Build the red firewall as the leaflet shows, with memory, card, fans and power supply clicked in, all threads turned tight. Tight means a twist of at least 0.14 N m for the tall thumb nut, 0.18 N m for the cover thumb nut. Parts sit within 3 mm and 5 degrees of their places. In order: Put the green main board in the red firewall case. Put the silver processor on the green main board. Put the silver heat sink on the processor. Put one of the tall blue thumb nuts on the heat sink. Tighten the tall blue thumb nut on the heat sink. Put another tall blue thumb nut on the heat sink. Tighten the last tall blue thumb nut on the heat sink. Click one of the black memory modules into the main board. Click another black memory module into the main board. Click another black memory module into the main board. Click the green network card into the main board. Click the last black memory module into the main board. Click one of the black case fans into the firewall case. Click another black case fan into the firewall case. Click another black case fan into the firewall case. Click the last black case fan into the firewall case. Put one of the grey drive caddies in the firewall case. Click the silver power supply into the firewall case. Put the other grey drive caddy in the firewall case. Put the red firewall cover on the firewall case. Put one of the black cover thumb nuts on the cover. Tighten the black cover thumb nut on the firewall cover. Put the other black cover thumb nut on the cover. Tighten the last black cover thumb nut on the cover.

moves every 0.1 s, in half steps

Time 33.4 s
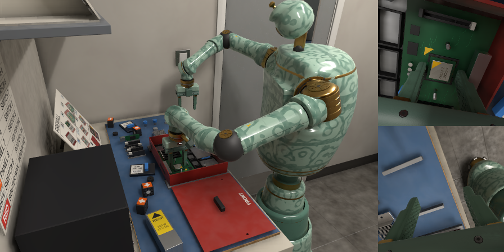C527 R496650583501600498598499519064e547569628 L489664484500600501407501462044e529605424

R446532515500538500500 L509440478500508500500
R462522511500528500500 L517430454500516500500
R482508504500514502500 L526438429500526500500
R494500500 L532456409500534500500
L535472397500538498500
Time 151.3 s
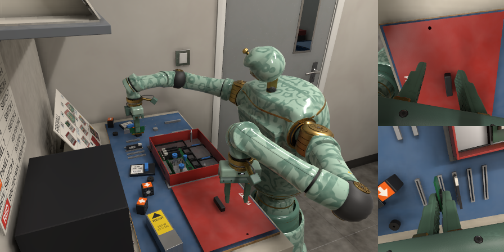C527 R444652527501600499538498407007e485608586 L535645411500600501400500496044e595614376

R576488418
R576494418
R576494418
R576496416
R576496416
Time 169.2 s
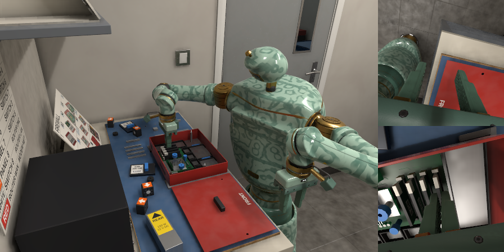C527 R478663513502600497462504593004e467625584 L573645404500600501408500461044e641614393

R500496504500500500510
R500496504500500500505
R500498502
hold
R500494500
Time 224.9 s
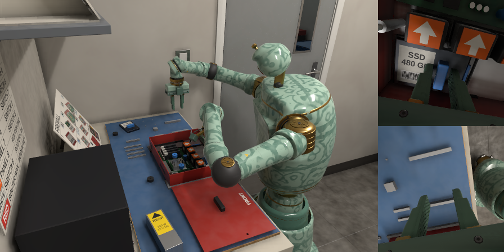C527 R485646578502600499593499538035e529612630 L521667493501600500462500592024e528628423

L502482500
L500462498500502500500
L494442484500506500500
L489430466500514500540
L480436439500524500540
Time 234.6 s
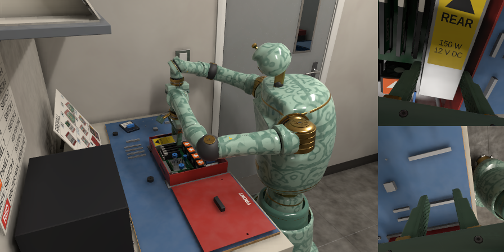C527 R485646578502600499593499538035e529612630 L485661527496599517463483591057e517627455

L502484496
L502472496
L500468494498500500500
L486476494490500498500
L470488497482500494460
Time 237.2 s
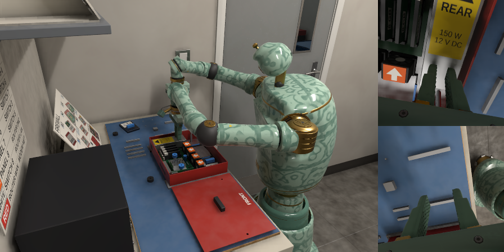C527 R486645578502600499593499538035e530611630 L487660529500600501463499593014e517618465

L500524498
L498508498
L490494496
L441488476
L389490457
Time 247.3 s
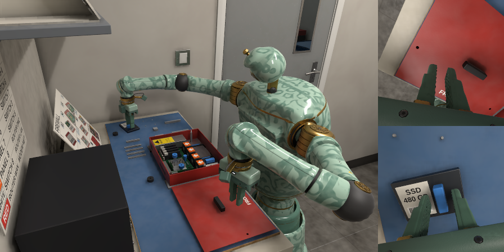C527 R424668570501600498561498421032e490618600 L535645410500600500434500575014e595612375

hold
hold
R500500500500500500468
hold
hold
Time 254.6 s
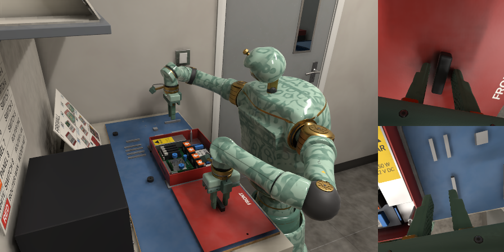C527 R480646551502600499463501593024e501614616 L526667429500600500593500538032e578616379

hold
hold
L500500502500500500468
hold
hold
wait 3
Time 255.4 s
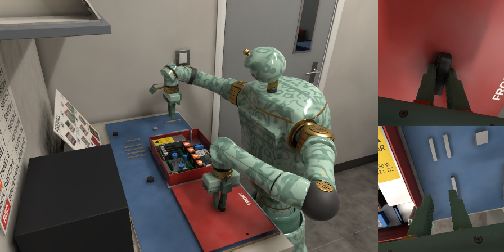C527 R480646551502600500463501593024e501614616 L525667429500600500593500538015e578616379

L502486500
L502470500
L498444506
L496422516
L487420534
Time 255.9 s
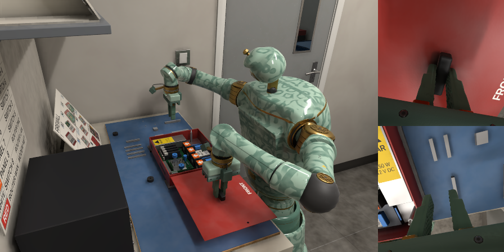C527 R480646551502600500463501593024e501614616 L525654431500600500593500538015e576611380

L479430553
L472450571
L468466581
L468480587
L466488589
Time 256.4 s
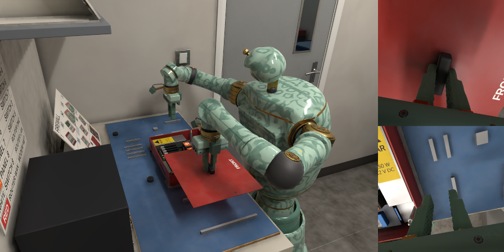C527 R480646551502600500463501593024e501614616 L517645452500600500593500538015e559603391

L466494589
L466496589
L466498589
L466498589
L466498587
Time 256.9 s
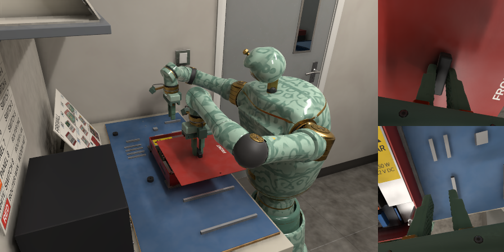C527 R480646551502600500463501593024e501614616 L507644476500600500593500538015e541601410

L464498589502502502500
L466498589e460504581
L466500587
L468508579
L472516567
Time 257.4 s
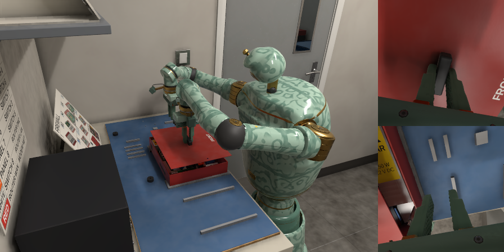C527 R480646551502600500463501593024e501614616 L498646499501600501593499537015e531601433

L485526542
L494530518
L498518502500500500500
L500504498
hold
hold
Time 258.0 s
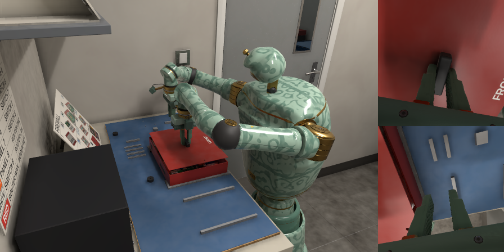C527 R480646551502600499463501593024e501614616 L496651502500600501593500537015e529604438

hold
L500502500
L500506500500498502500
L502510498
L502512498
L502516500
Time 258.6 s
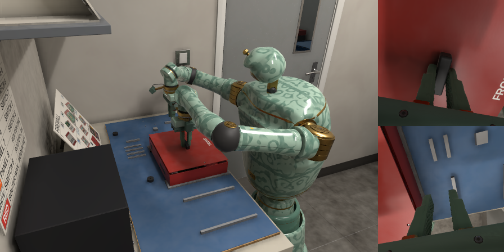C527 R480646551502600499463501593024e501614616 L496654502500600500593500538015e529606438

L502516500
L502508500
hold
hold
L502502500500500500510
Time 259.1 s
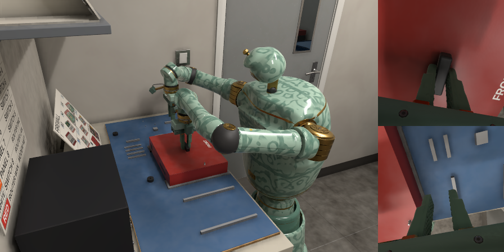C527 R480646551502600499463501593024e501614616 L496656502500600501593500538015e529608438

hold
hold
hold
L500490500
L500472498500498500500
L488464488500482500500
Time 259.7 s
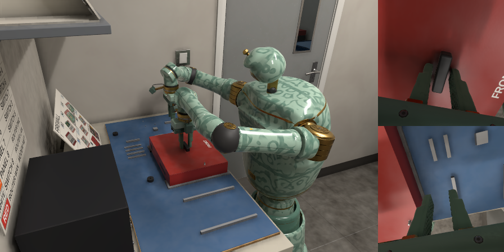C527 R480646551502600499463501593024e501614616 L496654502500600501592500538025e529606438

L471466467498458500500
L453478447500432500515e504498482
L442492434500414500500e503512480
L438500428500404500500e500514484
L436502426500402500500e500512488
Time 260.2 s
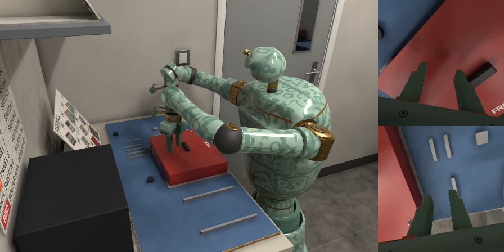C527 R480646551502600499463501593024e501614616 L483649488501600501550499586041e530606434

L434502426498402502500e500510494
L434502426498402502500
L436508428500406502500
L442520434500414500500
L459534453498434500500
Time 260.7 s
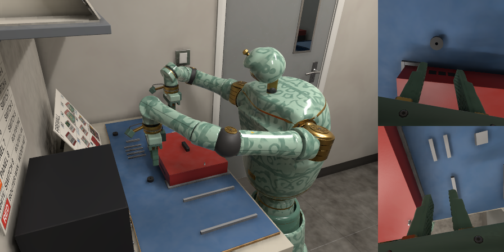C527 R480646551502600500463501593024e501614616 L466652469501600502465499594041e529609435

L479540475498466502500
L492532492498488502500
L498514498
hold
hold
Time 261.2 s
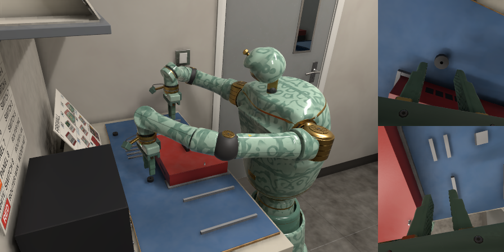C527 R480646551502600499463501593024e501614616 L463658465501600500450500587041e528613436

hold
L502512502
L502528502502500502500
L502544500
L502550500
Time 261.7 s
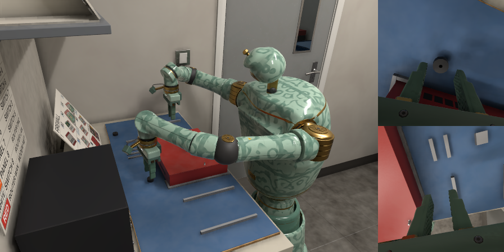C527 R480646551502600499463501593024e501614616 L463664466500600501450499587041e528617434

L502540500
L502522500
L502510500
hold
hold
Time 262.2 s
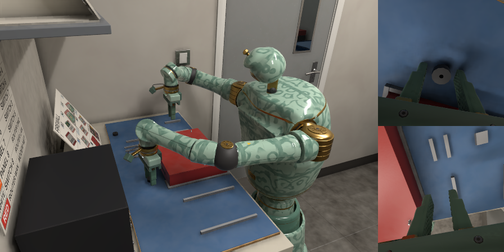C527 R480646551502600499463501593024e501614616 L463670465500600501450499587041e529620434

L500498500500500500460
hold
hold
hold
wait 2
L502484500
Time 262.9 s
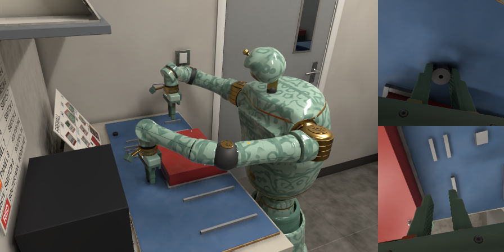C527 R480646551502600499463501593024e501614616 L463670465500600501450499587025e528620434

L504464500500498500500
L514440502500484500500
L528424505500464498500
L548428507500438498500e513476466
L566442510500418498500e517494452
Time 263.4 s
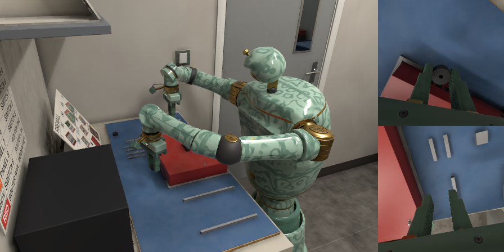C527 R480646551502600499463501593024e501614616 L469655466500600501429499571025e530613429

L576458510500406500500e519496448
L580472510500402498500e519498452
L580482512500402496500e519500458
L580488512500400496500e517498464
L580490512500400498500e519500464
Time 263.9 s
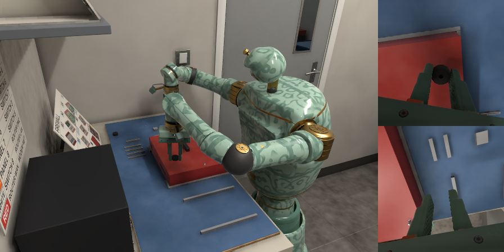C527 R480646551502600499463501593024e501614616 L489648469500600501401500489025e535613417

L580490512502400498500e517504468
R502498500 L580490512502402498500e515508474
L578492510500404498500e511518480
L572500510500410498500e504528490
L562512510500422498500e498550500
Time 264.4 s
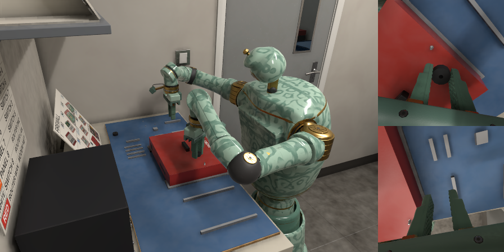C527 R480646551502600499463501593024e501614616 L510646472500600501446500416025e539616411

L540524507500448498500e498560506
L520530505502476498500e500554508
L508522502500492498500e500532504
hold
hold
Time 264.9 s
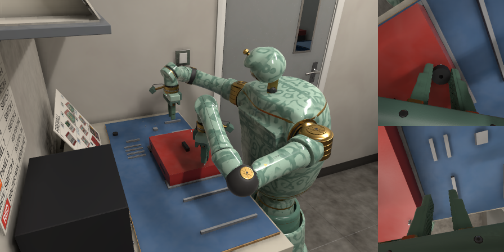C527 R480646551502600499463501593024e501614616 L515651473501600501469501405025e538627412

hold
hold
L500504500
L502508500
L502512500500500502500
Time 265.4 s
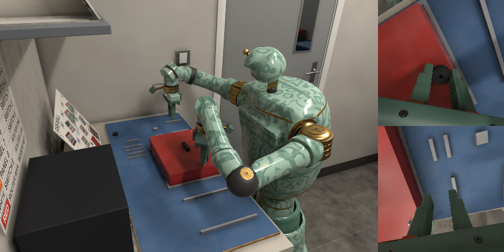C527 R480646551502600499463501593024e501614616 L515652473501600501468501405025e538627412

L502514500
L502514500
L500510500500508500500
L500506500500548500500
L502502500500588500500e506462484
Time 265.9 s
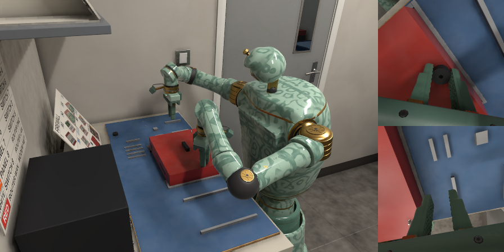C527 R480645551502600499463501593024e501614616 L515655473500600501447501415025e539629411

L502500500500608500500
L502500500500614500500
L502500500500614500500
L502500500500614500500
L502500500500612500500
